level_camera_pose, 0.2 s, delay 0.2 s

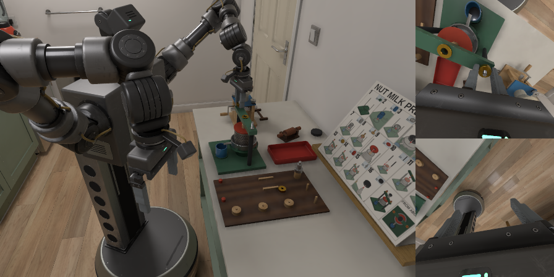R -111 424 439, 0 100 0, -37 0 -93, 110. L 127 553 1073, 0 100 0, -39 0 92, 26. Base. Camera 768, -1 56 83, 100 2 0
R472606360500600500463500407110 L532638518500600500461500592026 B500500500

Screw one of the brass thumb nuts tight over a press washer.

L532638518499600500488500599000
